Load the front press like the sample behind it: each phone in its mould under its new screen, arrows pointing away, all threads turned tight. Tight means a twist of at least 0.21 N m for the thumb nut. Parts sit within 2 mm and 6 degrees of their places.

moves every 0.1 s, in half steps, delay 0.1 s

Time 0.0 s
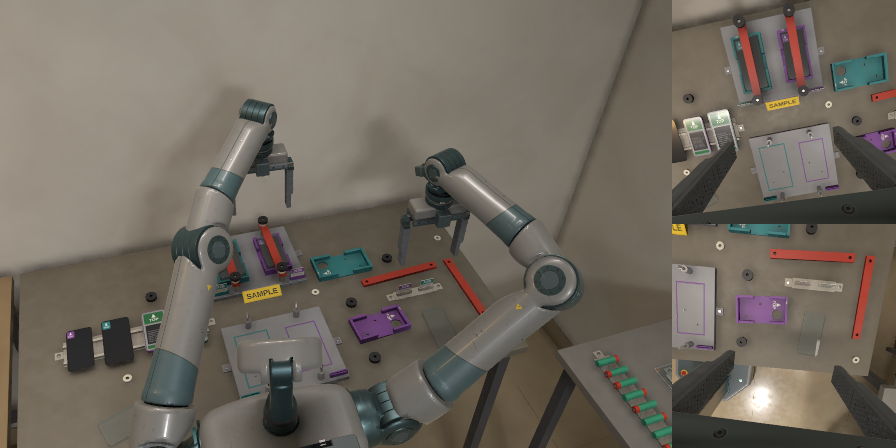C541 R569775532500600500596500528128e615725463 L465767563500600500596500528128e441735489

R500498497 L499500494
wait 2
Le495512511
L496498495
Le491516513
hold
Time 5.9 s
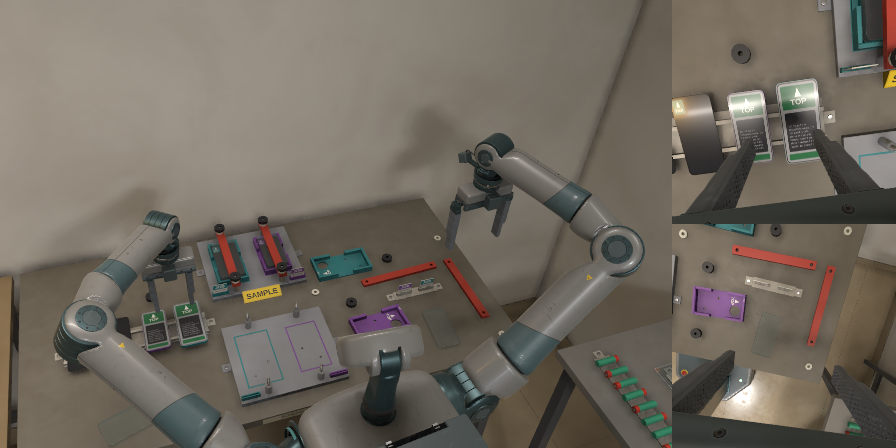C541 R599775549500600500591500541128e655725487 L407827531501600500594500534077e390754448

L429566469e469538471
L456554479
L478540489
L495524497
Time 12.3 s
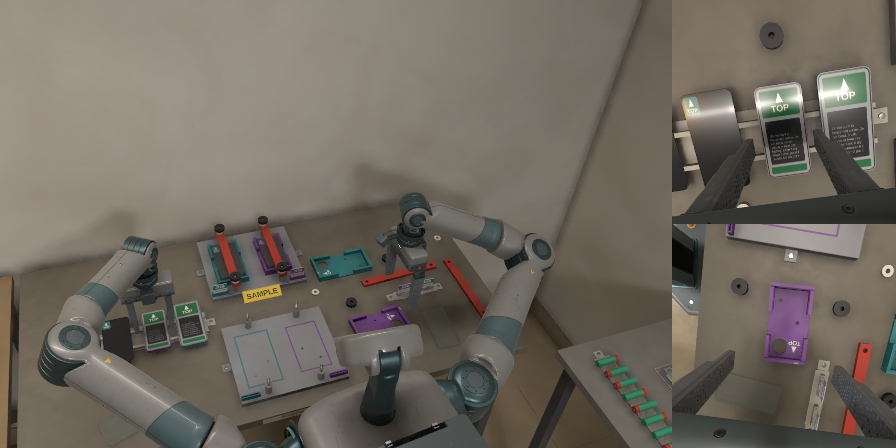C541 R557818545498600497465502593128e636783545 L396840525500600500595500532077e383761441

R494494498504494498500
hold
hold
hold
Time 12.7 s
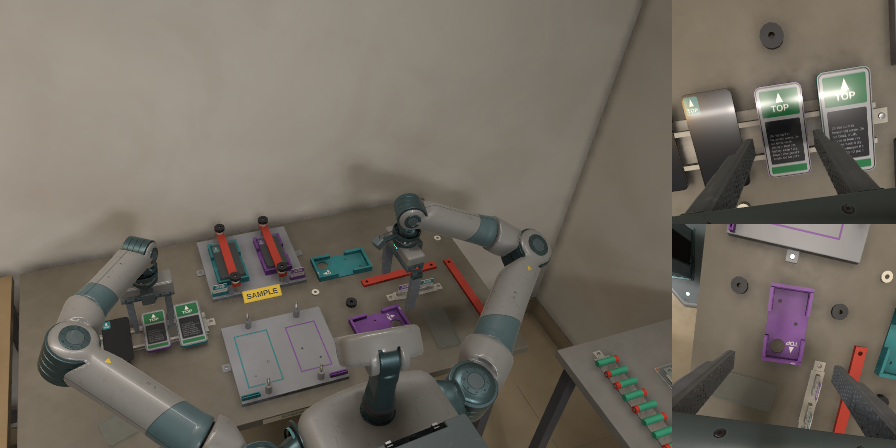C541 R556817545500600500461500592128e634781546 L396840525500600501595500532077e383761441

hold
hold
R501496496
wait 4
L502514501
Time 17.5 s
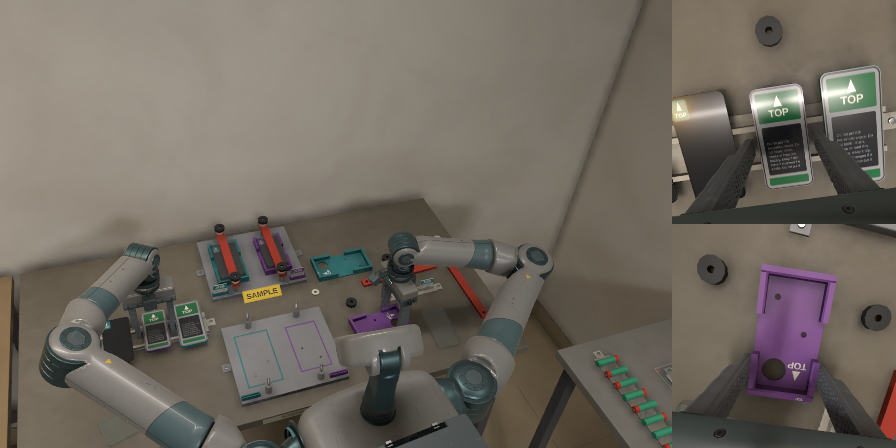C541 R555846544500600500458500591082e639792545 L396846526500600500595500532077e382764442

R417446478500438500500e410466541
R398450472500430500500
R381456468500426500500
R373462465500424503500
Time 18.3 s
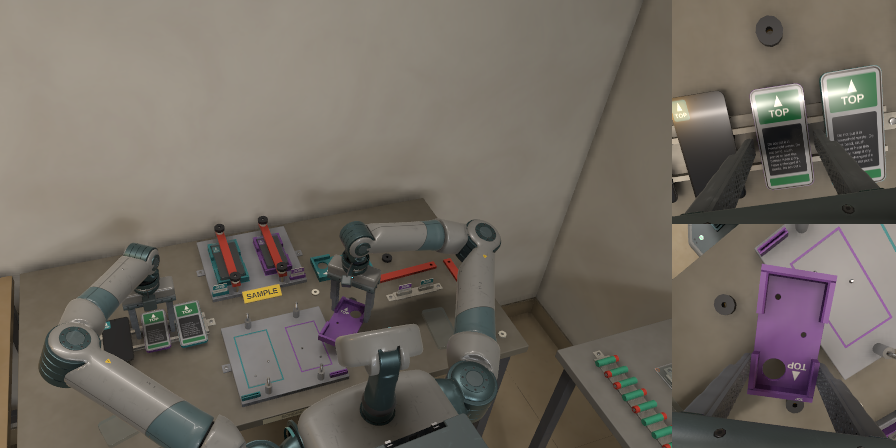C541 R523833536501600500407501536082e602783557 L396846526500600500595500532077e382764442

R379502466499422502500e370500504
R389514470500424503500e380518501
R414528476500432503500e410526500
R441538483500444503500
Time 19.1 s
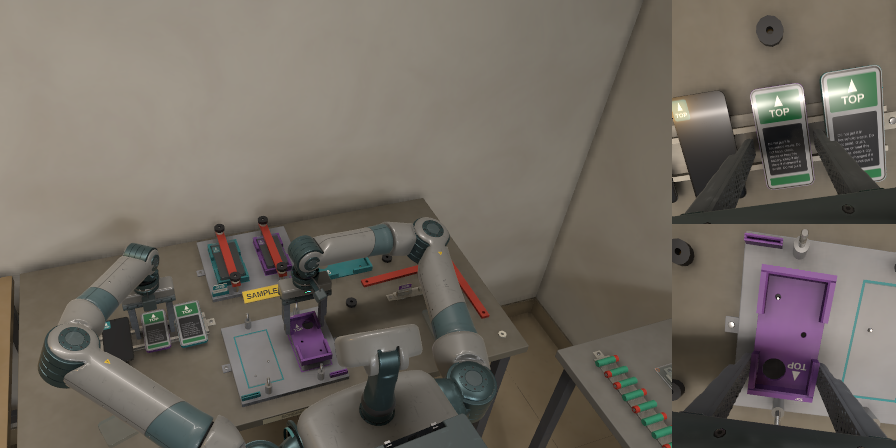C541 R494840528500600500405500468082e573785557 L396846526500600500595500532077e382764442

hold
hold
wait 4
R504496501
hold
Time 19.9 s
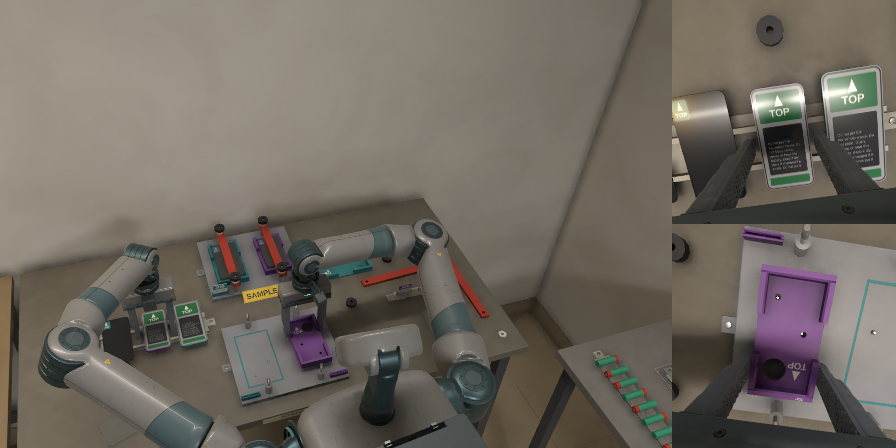C541 R494842528500600500406500467082e573786558 L396846526500600500595500532077e382764442

hold
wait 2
R501500498
R501504498
R501508498
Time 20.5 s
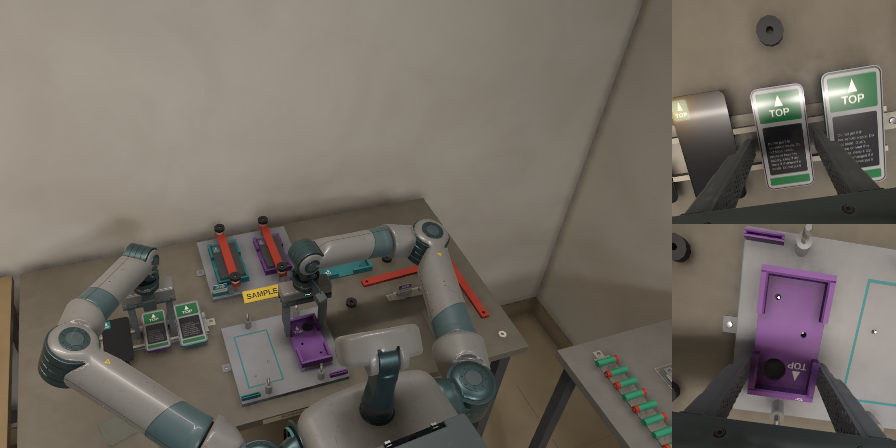C541 R494842529500600500406500467082e573786558 L396846526500600500595500532077e382764442

R503510500
R503510500
R503508500
R501508498
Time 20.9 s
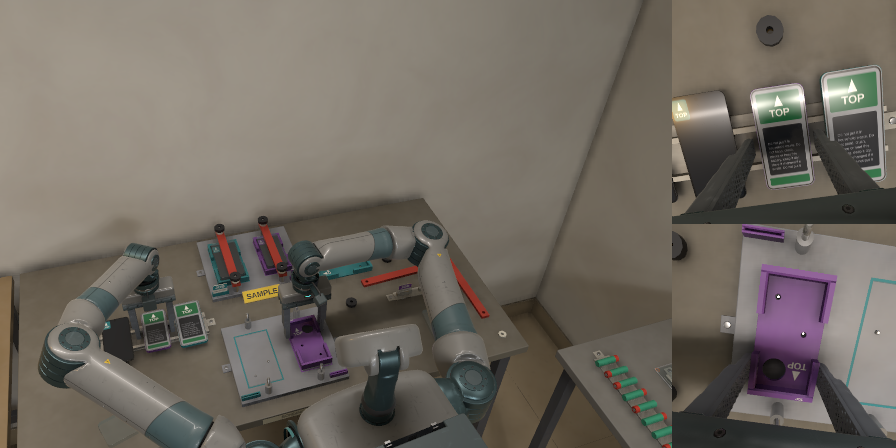C541 R494844529500600500406500467082e573787558 L396846526500600500595500532077e382764442

R501508498
R501508498
hold
hold
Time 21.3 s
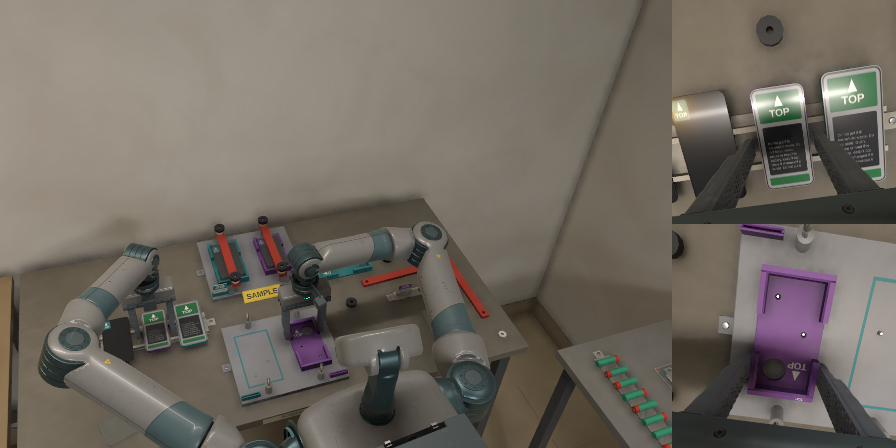C541 R494845529500600500406500467082e573788558 L396846526500600500595500532077e382764442

hold
R503500500500500500523 L503498500500500500479
R503498500
R503496500
R503490500
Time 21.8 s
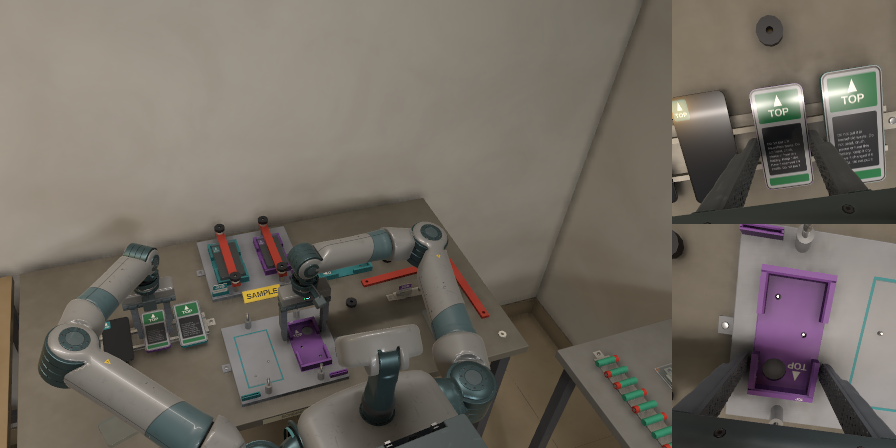C541 R494845529500600500406500467105e573788558 L396846526500600500595500532064e382764442

R502476504500508500500
R501462516500518500500 L504494498
R500450542500532500500 L507480497
R501444572500546500500 L514462498
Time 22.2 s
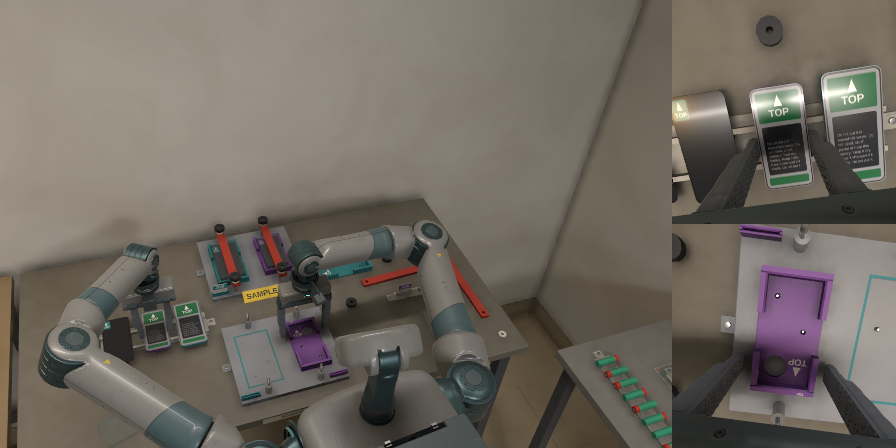C541 R494842530500600500404500471105e573787558 L396846526500600500595500532064e382764442

R505448601500558500500 L537446497
R511456620500564500500 L565436494
R519466633500566500500e530482499 L595438491
R528474637502566501500e530482499 L615444490
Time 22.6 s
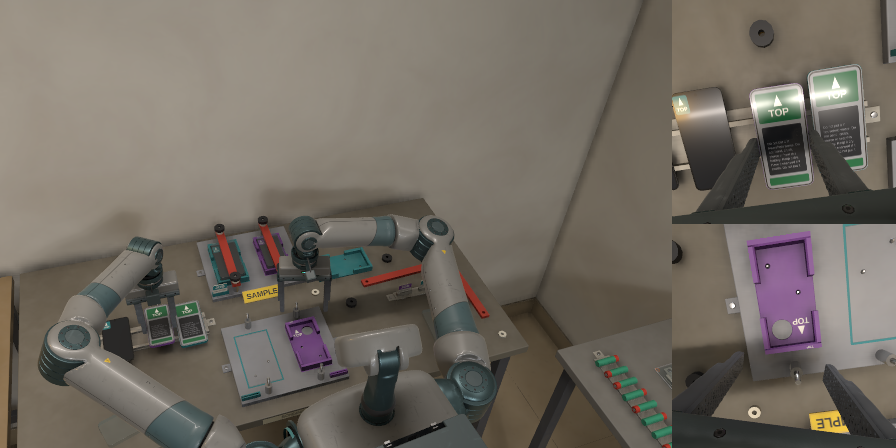C541 R494834544500600499400500500105e576782557 L401839525500600500595500532064e384761442

R541480636502566501500 L628452488
R552488635502566501500 L632460486e539454535
R565494629502566501500 L637466486498500499500e543456540
R576500625503568500500 L637470486e548456543
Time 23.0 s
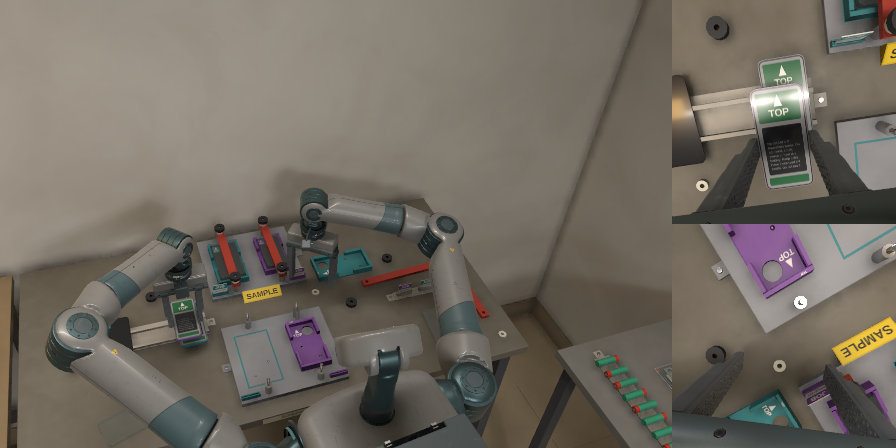C541 R499830567500600499407501537105e582780557 L420831524500600500595500532064e388754445

R586504617503568500500 L637476486e550462547
R594510610503568500500 L638480485e553464550
R601518600503568500500 L640484486e558466553
R603528590503568500500 L640488486e562466554
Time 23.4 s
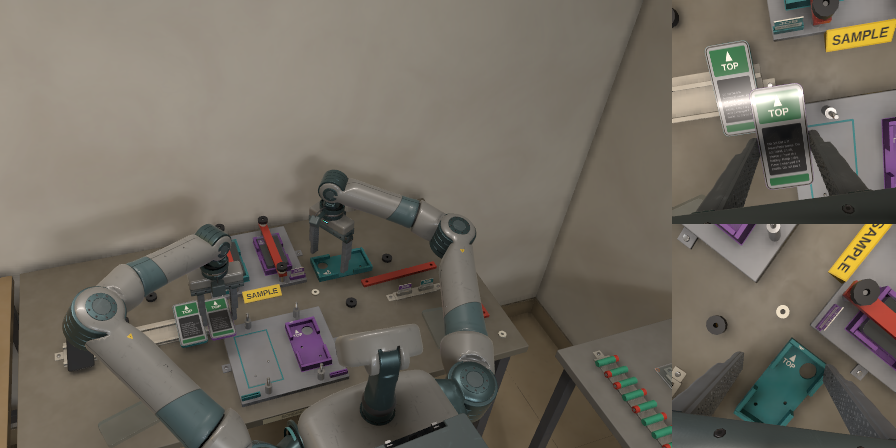C541 R512831587500600499428500570105e590780557 L443827522500600500595500532064e396746452

R590540571501564498500 L637492486
R570548550501556498500 L638496485
R542548527501538498500 L637500486
R521540512 L637508486e585476563
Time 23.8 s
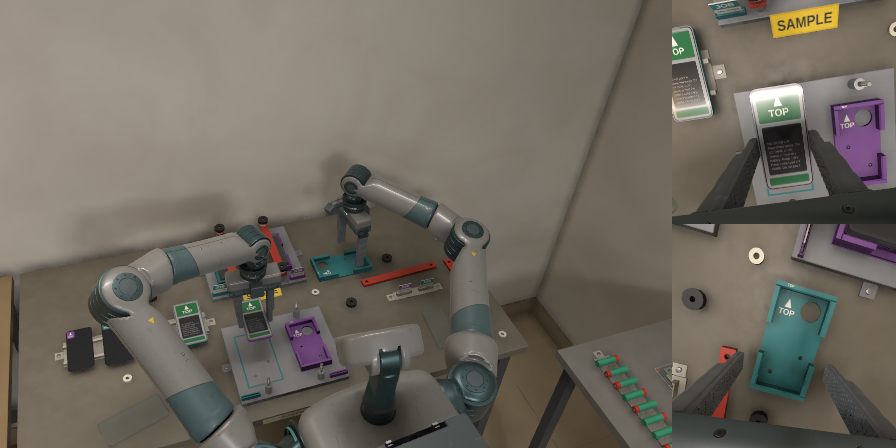C541 R527837600500600499459501591105e599784557 L466826520500600500595500532064e408740461

R506524502 L635516485
L628528485500498500500
L605542486
L576554490
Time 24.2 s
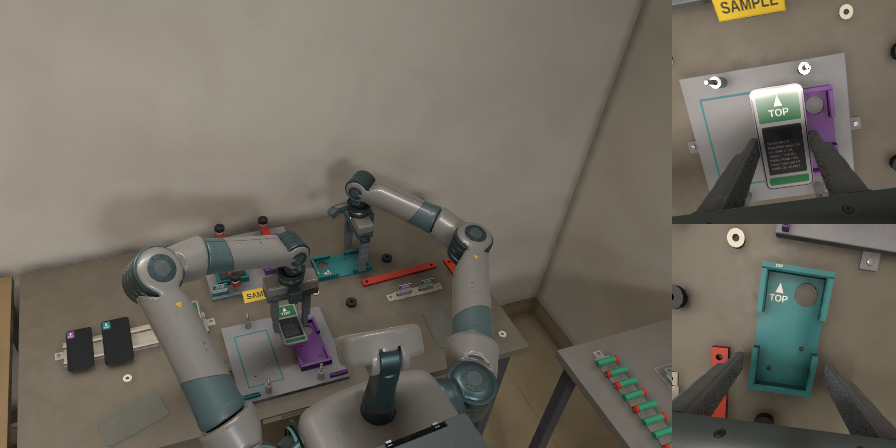C541 R530843602500600500467500594105e602787557 L488828519499600500595501533064e422736471

L542552493
L518542495
L505524496
hold
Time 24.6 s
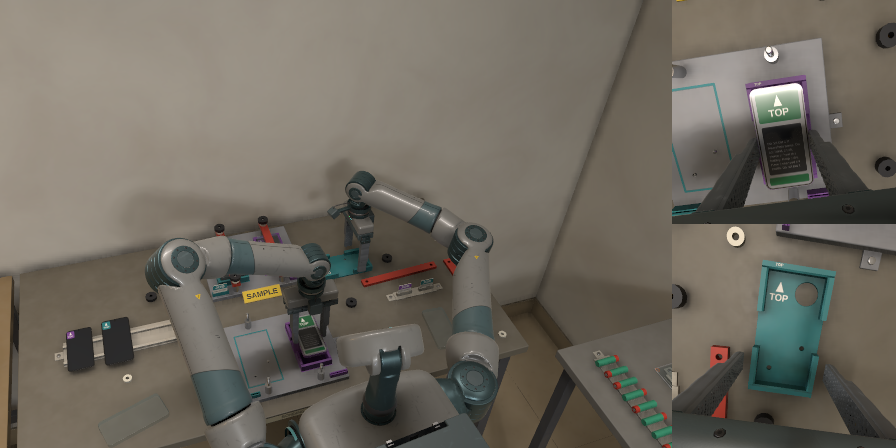C541 R530843602500600500467500594105e602787557 L498837518499600499594501533064e430738478

hold
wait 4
R498498496 L497498498
hold
hold
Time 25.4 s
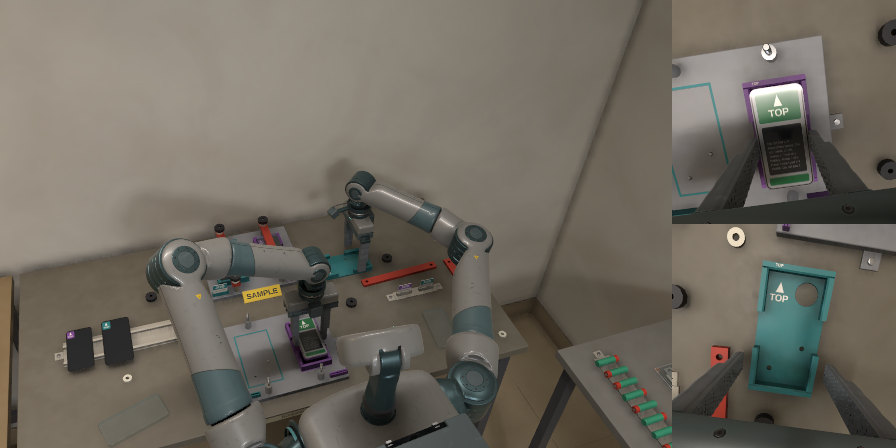C541 R530843602500600500467500594105e602787557 L498838518500600499594500533064e430739479

R497496498
hold
hold
hold
R500500497 L500500497
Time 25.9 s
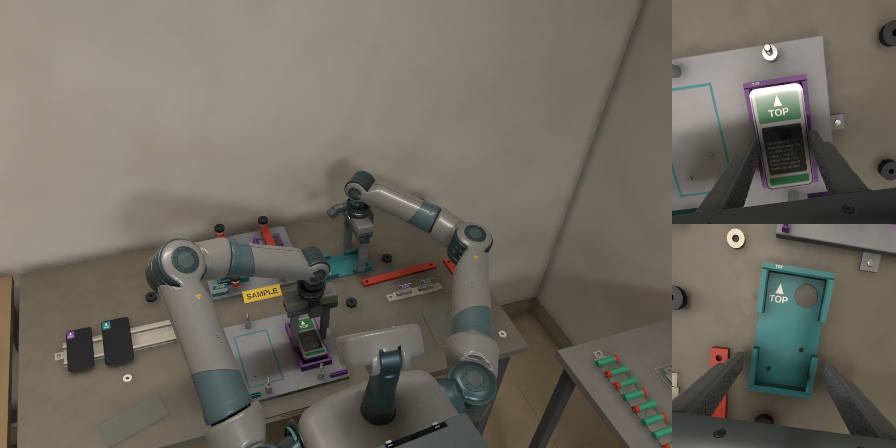C541 R530843602500600500467500594105e601787557 L498838518500600499594500533064e430739479

R500504497 L498504496501500498500
R500508497 L498508496
R500510497 L498510496
R500512497 L500510497
R500512497 L498512499e505504506
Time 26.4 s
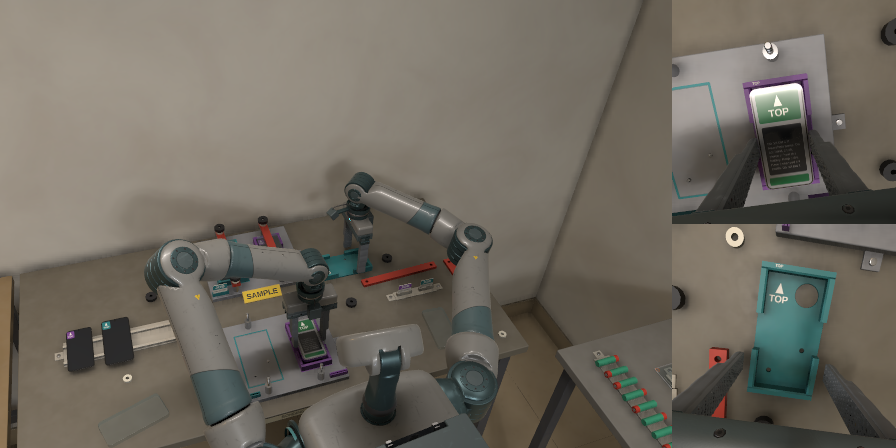C541 R530844602500600500467500594105e601788557 L498840517500600500594500533064e429740479

R500512497 L498512499e505504506
R500512497 L498512499
R500512497 L500512497
R500512497 L500512497
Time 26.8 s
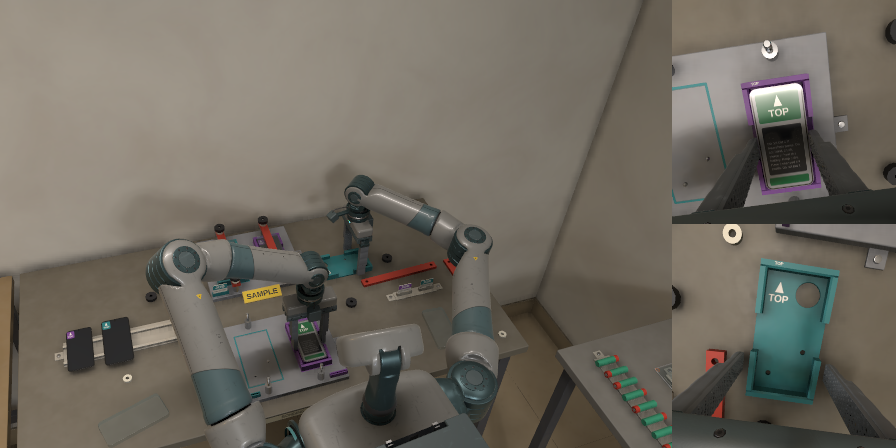C541 R530847602500600500467500594105e602789557 L498842517500600500594500533064e430740480

R500510497 L500510497
L500506497
hold
hold
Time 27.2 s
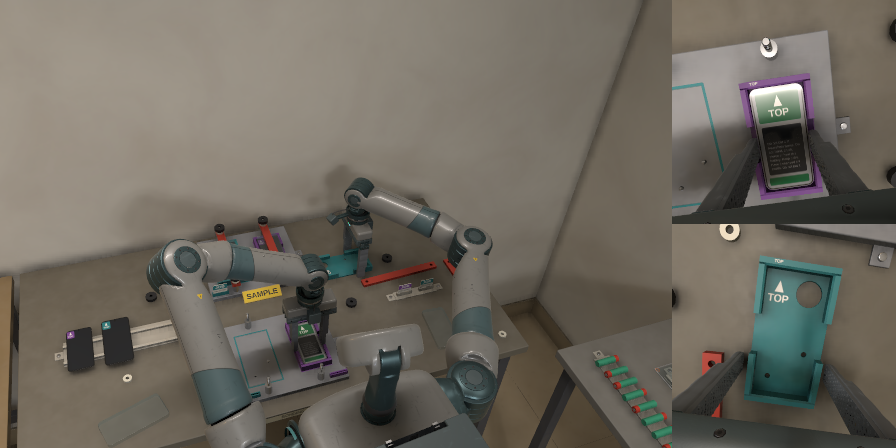C541 R530849602500600500467500594105e602790558 L498844517500600500594500533064e430741480

hold
hold
R498496499500502500460 L500498497500500500512
R498496499500502500460 L500496497
R500496497500500500460 L500494497
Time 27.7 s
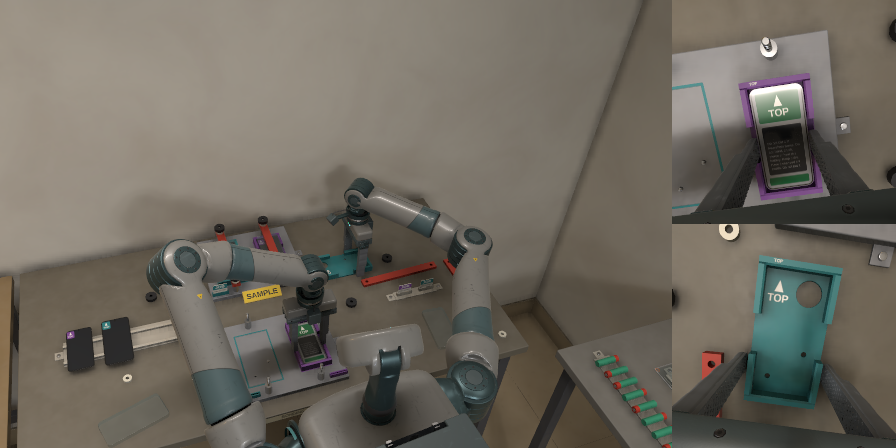C541 R530849602500600500467500594089e602790558 L498844517500600500594499533077e430741480

R500498497502500501490 L497490498
R500498497502500501490 L491478496
R500494497500500500490 L479466495
R500480497 L452458495
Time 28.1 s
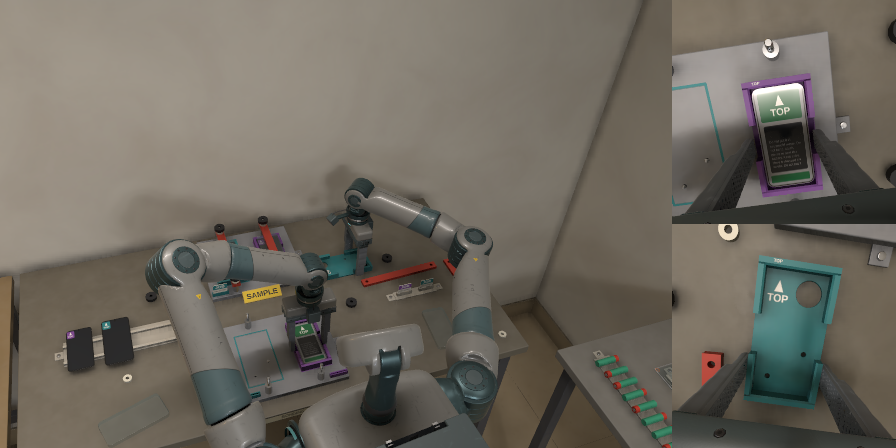C541 R530849602500600500467500594089e602790557 L497842517500600500594500533076e429740480

R498458496 L421456494
R496430492500506500500 L393460493e418504440
R490408483500514500500 L373468489e410508429
R476398461500528500500 L363476489e408516425
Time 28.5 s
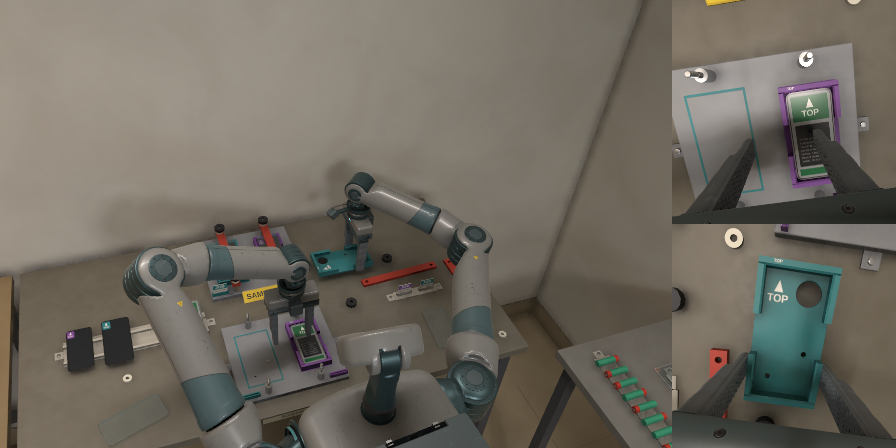C541 R530842601500600500469500595089e601788557 L484835517501600500594499533076e420739472

R462400436500538500500e480446493 L360482490e409524424
R449414413500544500500e477450494 L358486490e414530425
R441430397500546500500e475456494 L358490490e420532426
R436446389499546502500e469466495 L356492489e427534427
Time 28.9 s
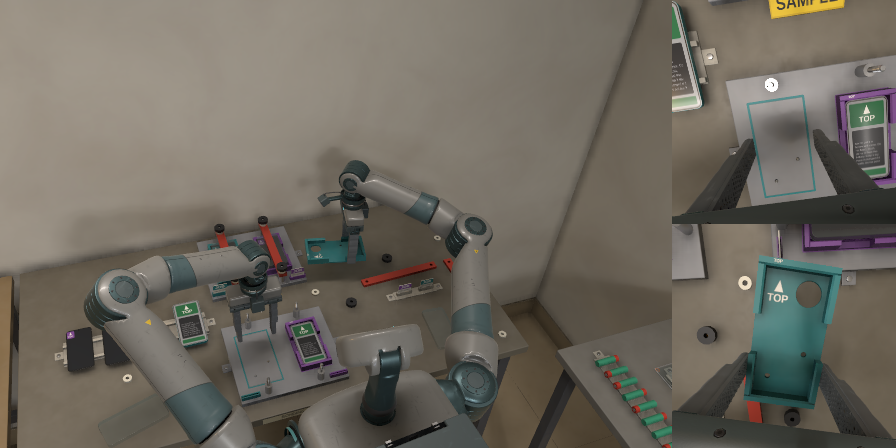C541 R523827591500600500490500599089e599779556 L461833515501600500594499533076e404742459

R434458385499546502500e463470496 L358494490e433536428
R432468381497546500500e458472497 L358496490e439538430
R430476380497544500500 L358498490e446538435
R430482380497544500500 L359498491e452538439
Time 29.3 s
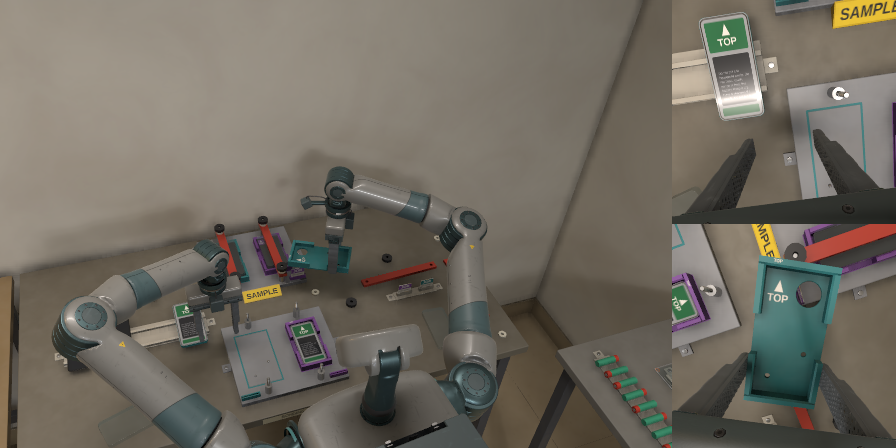C541 R512820572500600501516499599089e594773556 L437832514501600500594499533076e392747445

R430486380499544502500 L358500490e458538446
R432492378499544502500 L359500491e462536449
R432494378499544502500 L359502491e468536455
R433498380500544500500 L360502490e472534460
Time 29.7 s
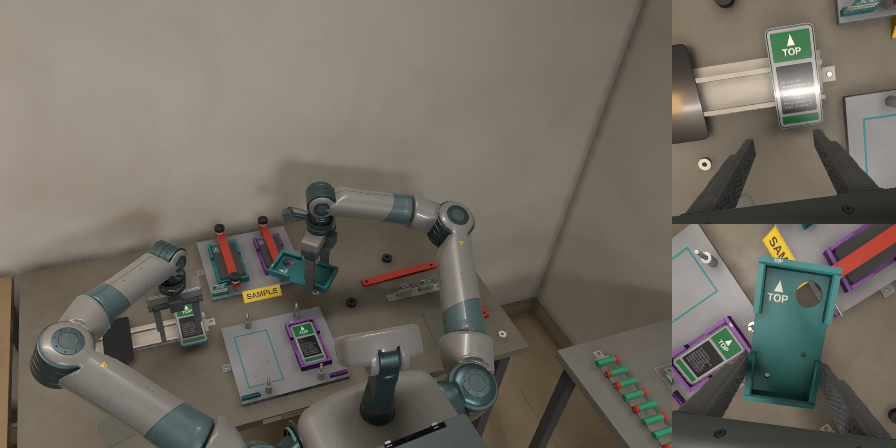C541 R500818553500600501540499592089e585768555 L413832513501600500594499533076e384754434

R433502380497544500500 L360504490e476532468
R433506380499544502500 L359504491e478534475
R433510380499544502500 L359506491e483532483
R432514381499544502500 L359506491e487528491
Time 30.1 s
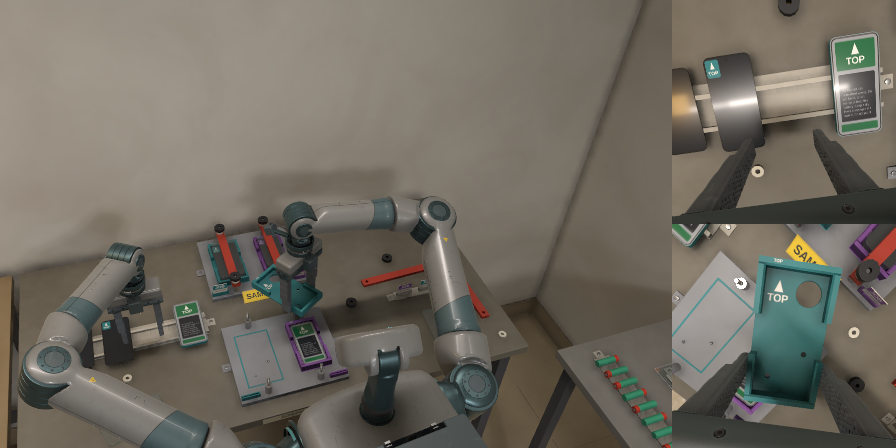C541 R489819533500600501562499578089e573763552 L390833512501600500594499533076e379759427

R432518381499544502500 L361506493e490526498
R434524382499546502500 L362508491e493526507
R437532385500548500500 L365512493e495526514
R440548391500552500500 L380516494
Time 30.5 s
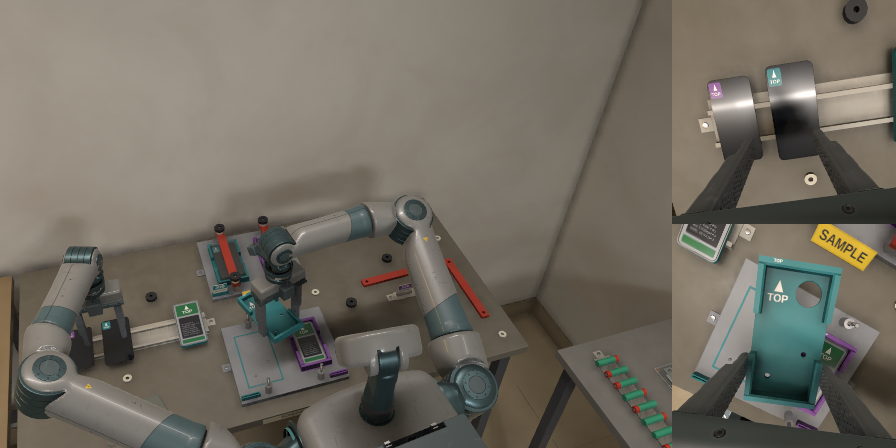C541 R477822513500600501580499560089e557758547 L366835510502600500594499533076e377764425

R446562403499554502500 L403520495
R464576433499542502500 L439524496
R482578463499526502500 L474526499
R498566486499512502500 L494518501
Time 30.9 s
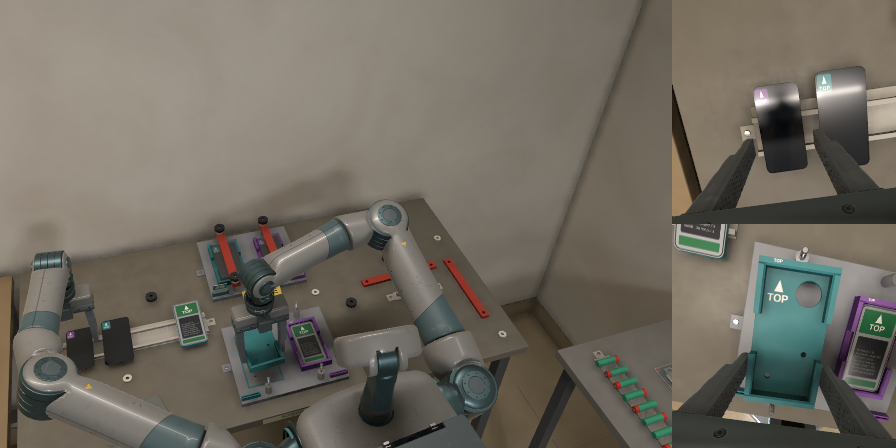C541 R469833499501600500593499536089e542758541 L351839509501600500594499533076e376768428

R502548497
R504526498
R501512498
hold
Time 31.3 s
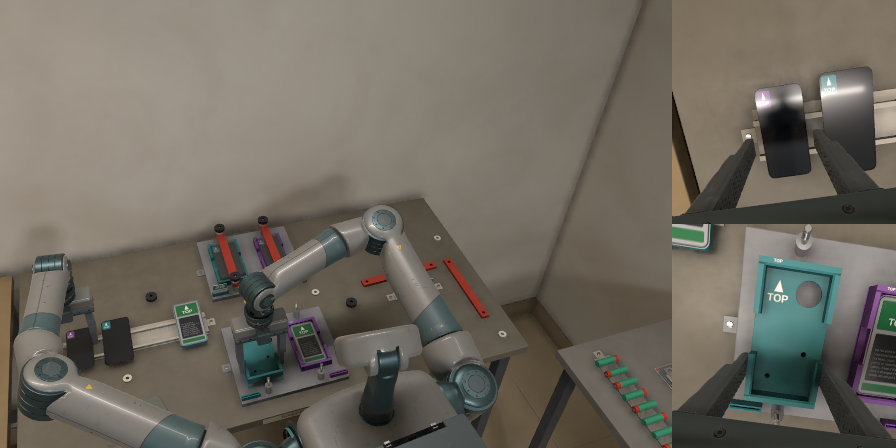C541 R468841498500600500594500533089e540763542 L350841510501600500594499533076e376769428

hold
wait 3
R504496501 L506496499
L507496500
R506498502
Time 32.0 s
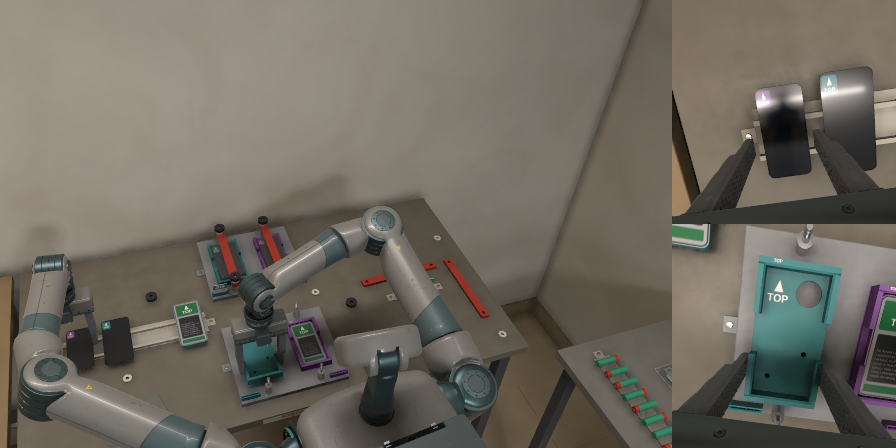C541 R468842498500600500594500533089e540763542 L350841510500600500594499533076e376769428

R504498501
hold
L503496500
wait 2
R501500498 L503500500
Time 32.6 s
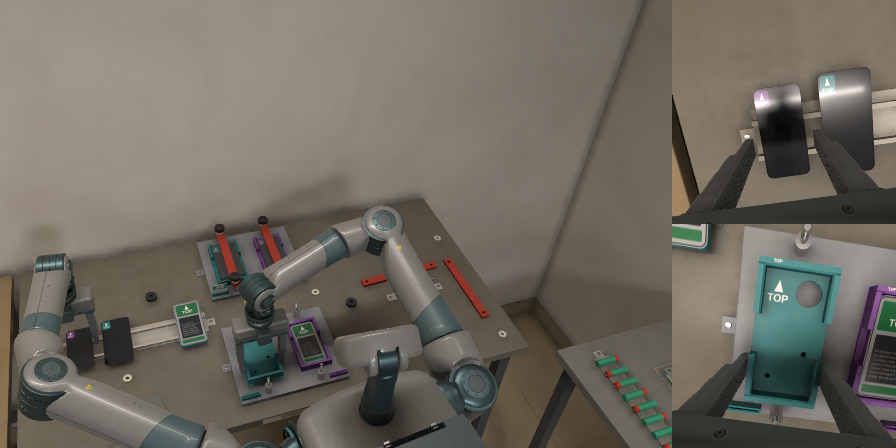C541 R469842498500600500594500533089e540763543 L351841510500600500594499533076e376769428

R501504498 L501504498
R501506498 L501508498
R503508500 L502510497
R503508500 L504510498
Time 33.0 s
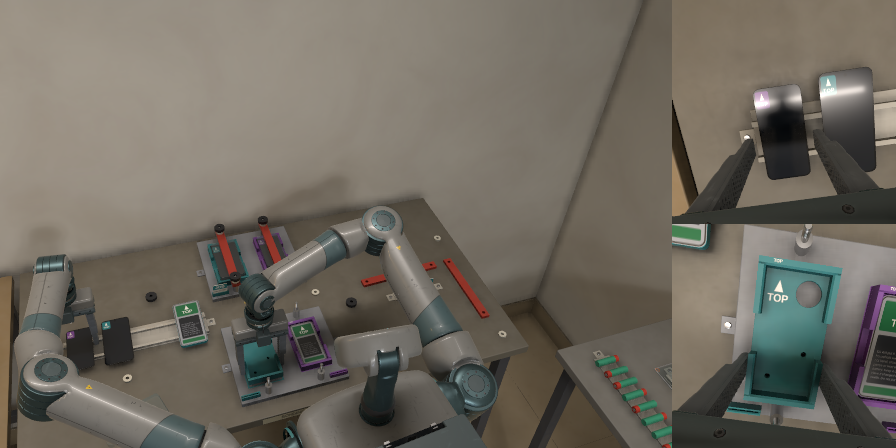C541 R468843498500600500594500533089e540764543 L351842510500600500594499533076e376770428

R503508500 L504512498
R503508500 L503512500
R502508497 L501512498
R502506497 L501512498
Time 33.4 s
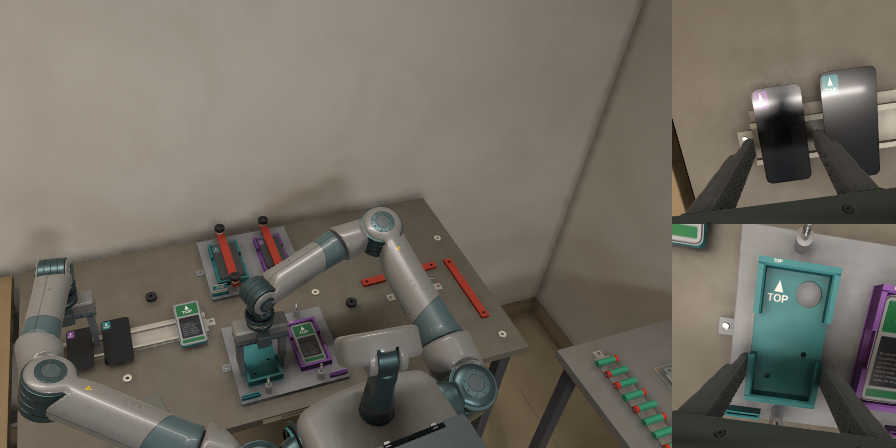C541 R469844498500600500594500533089e540765543 L351844510500600500594500533076e376771428

L503512500e496520509
R503500500 L503508500e496520509
hold
hold
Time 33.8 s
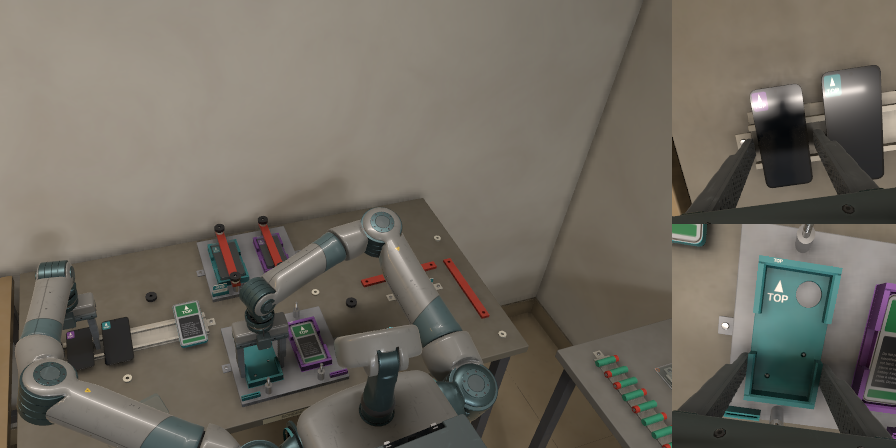C541 R468845498500600500594500533089e540765543 L351846510501600500594499533076e375773428

hold
R503500500500500500512 L504498498499502502483
hold
R503498500
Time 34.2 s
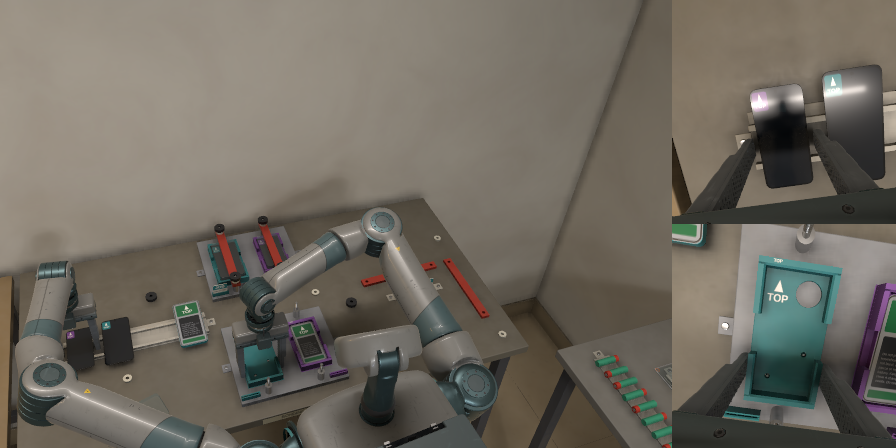C541 R468845498500600500594500533100e540766543 L351847510500600500594500533065e375774428

R503494500 L503496500500500500500
R503488500
R503472500 L501496498500500500495
R509458501 L504494498
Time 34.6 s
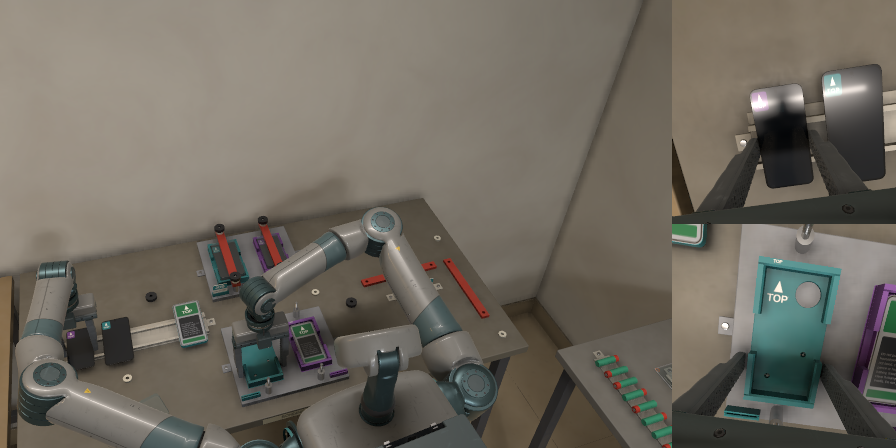C541 R469844498500600500594500533101e540765543 L351847510500600500595500533064e375774428

R537452509e537468504 L513484499
R571456521500502500500 L529472501
R606464533500504500500 L559464503
R628472541 L588462503
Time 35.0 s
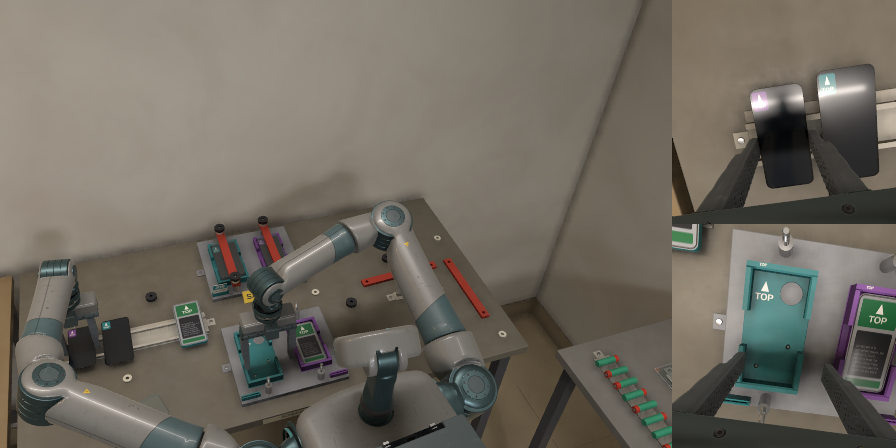C541 R475837500500600500595500532101e545761544 L353844510500600500595500532064e375773427

R640480545 L614462505e506474495
R641486546501502498500 L631464505e508470499
R643490547501502498500 L641466504e511468505
R643492547 L643468505e514468515
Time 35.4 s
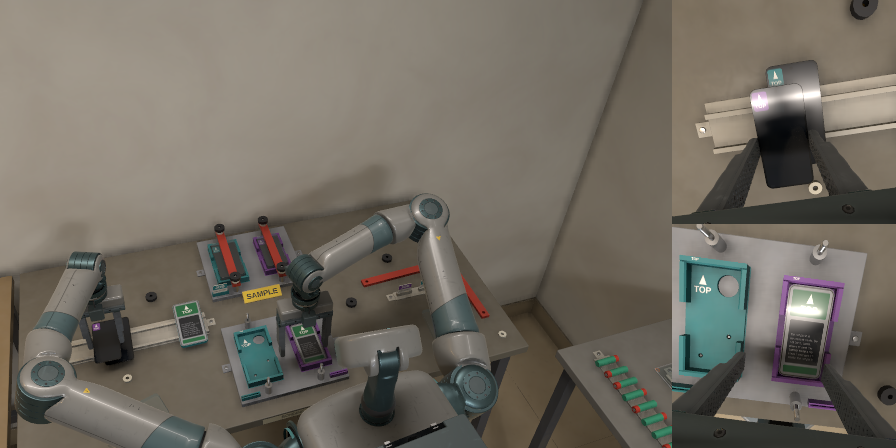C541 R497834508499600500595501531101e568759550 L371839511499600500595501532064e376769426

R644494545498502499500 L645468507e517468524
R644496545498504499500 L646470505e518470530
R644498545 L646472505e522466535
R644498545 L646474505e526464543
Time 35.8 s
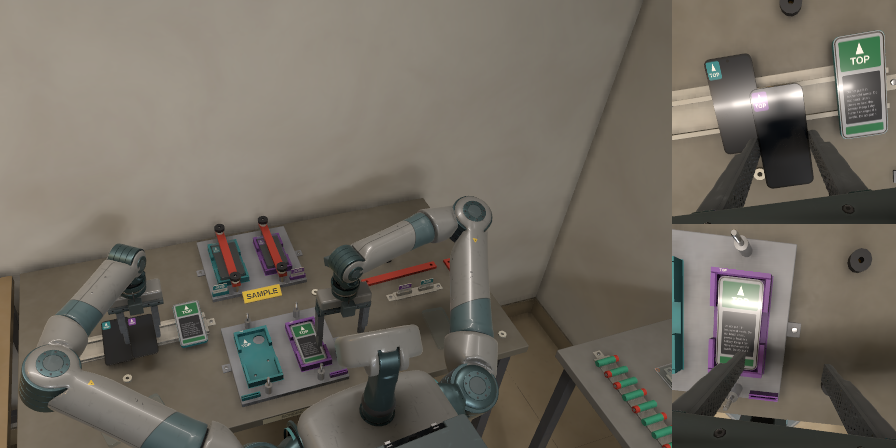C541 R521833516499600500596501530101e595761552 L395834512499600500595501532064e378763428

R644500545501502498500 L646476505e531462549
R644502545 L646476505e537460555
R643502547501502498500 L646478505e541460560
R641504546 L646478505e547460565
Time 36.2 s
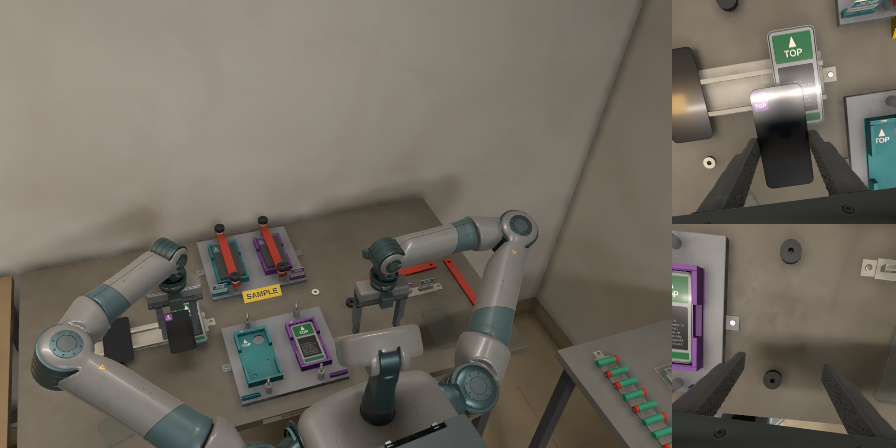C541 R544834524499600500596501529101e623767547 L419830513499600500595501532064e383756435

R641506546500504497500 L646480505e552460568
R641508546 L646482505e557460572
R641510546501504498500 L645484507e563460574
R638514544 L645488507e571462577
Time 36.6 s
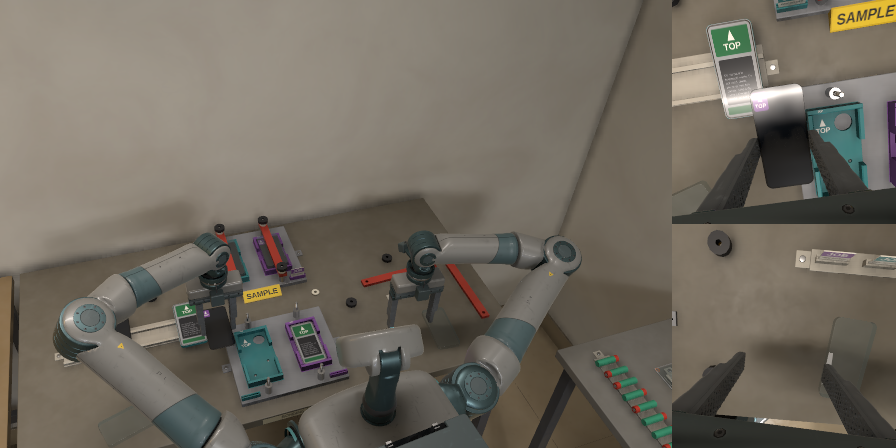C541 R568835532499600499596501527101e649777535 L443827515499600500595501532064e391749446

R620522538501502498500 L644492504
R596528531501502498500 L644494504
R559532520 L644498504
R529532508 L643504505e594474578
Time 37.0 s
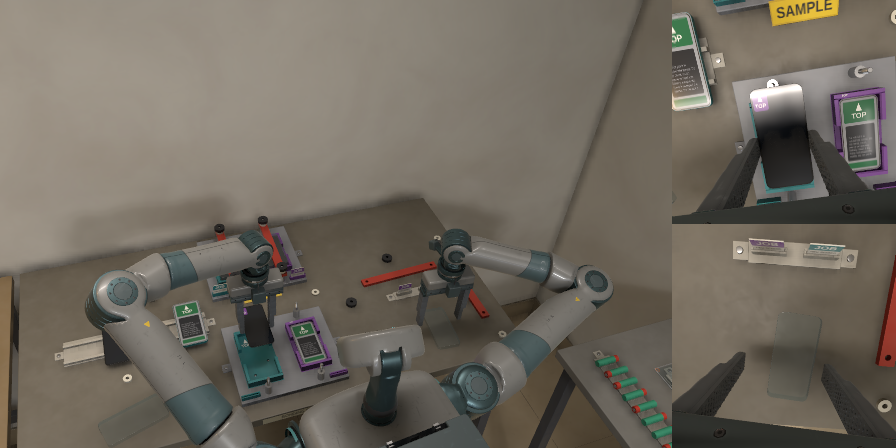C541 R587839539499600500597501526101e667787520 L467826516499600500595501532064e404742459

R509522501 L641516504e600478577
L636526505
L611544502
L579556499
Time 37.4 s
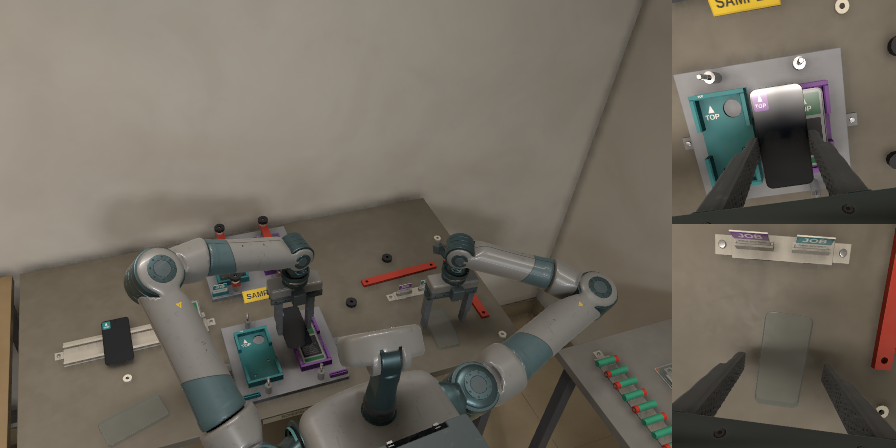C541 R589843539500600500597500526101e670789517 L491829518499600499595501532064e420738472

L543554498
L518544498
L505526496
hold
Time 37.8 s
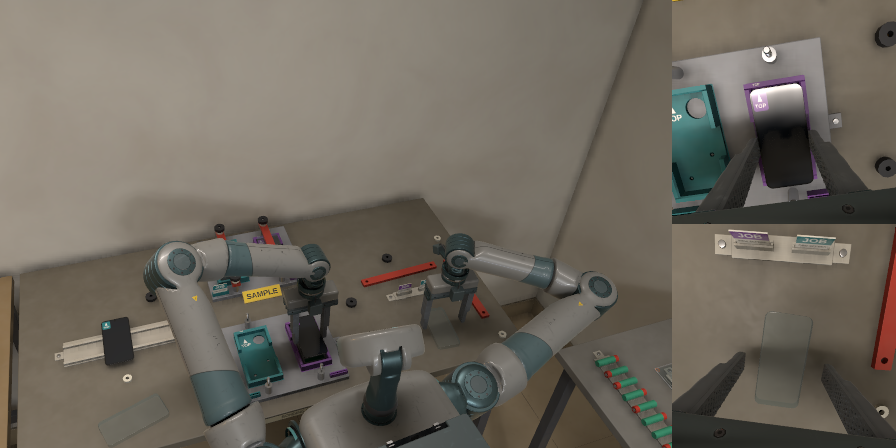C541 R589843539500600500597500526101e670789517 L498837518500600499595500533064e427741479

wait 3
L498498499
hold
R497498498
R495498497
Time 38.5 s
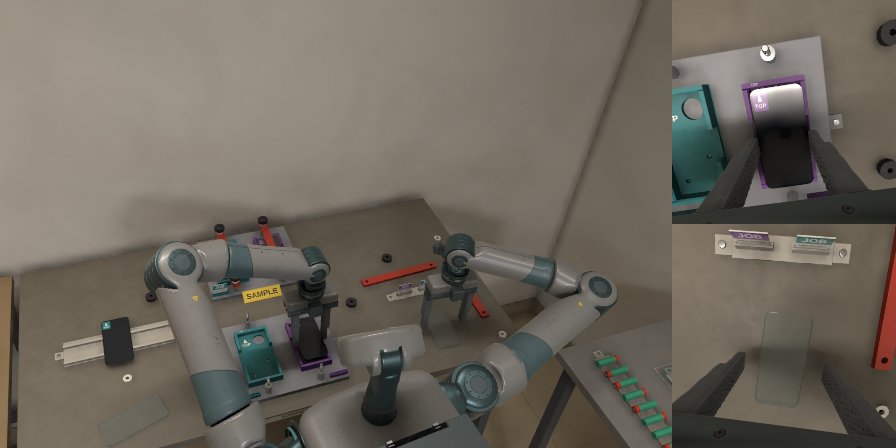C541 R589843539500600500597500526101e670789517 L498838518500600499595500532064e428742480

hold
hold
hold
hold
R500500497500502500480 L500500497
